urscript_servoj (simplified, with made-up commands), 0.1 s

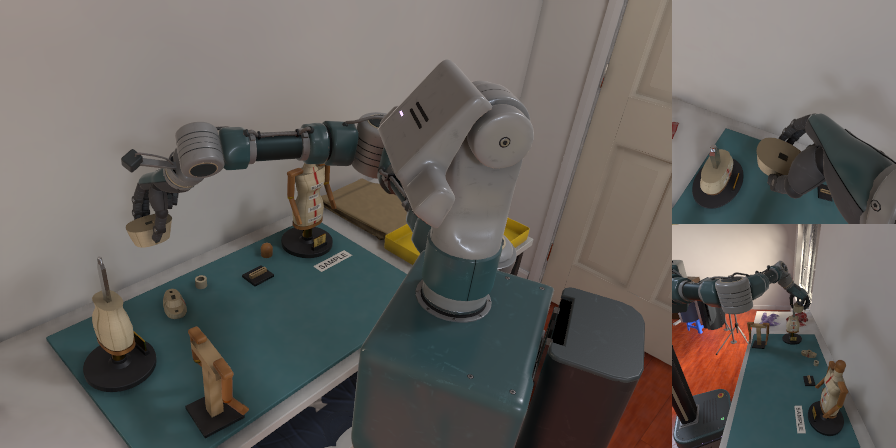R joints 97 49 -90 98 59 -74 85, 647 -183 294, 13 21 -97, 88 -47 2, 50, tips 15 14 124, 23 78 125, 7 79 125, -10 42 56, -22 41 51. Torso joints 726. Base. Camera -23 500 891, 34 -77 -54, -90 -43 5
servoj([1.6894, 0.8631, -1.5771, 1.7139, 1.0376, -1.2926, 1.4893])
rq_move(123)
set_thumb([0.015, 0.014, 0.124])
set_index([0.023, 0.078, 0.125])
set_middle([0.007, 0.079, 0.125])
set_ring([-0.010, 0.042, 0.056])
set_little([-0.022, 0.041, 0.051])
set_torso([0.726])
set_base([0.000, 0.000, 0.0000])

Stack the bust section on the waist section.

servoj([1.7063, 0.7401, -1.5745, 1.6715, 0.9872, -1.5365, 1.8051])
rq_move(162)
set_thumb([0.016, 0.028, 0.122])
set_index([0.023, 0.072, 0.124])
set_middle([0.006, 0.072, 0.123])
set_ring([-0.011, 0.042, 0.056])
set_little([-0.021, 0.041, 0.051])
set_base([0.000, 0.000, -0.0003])
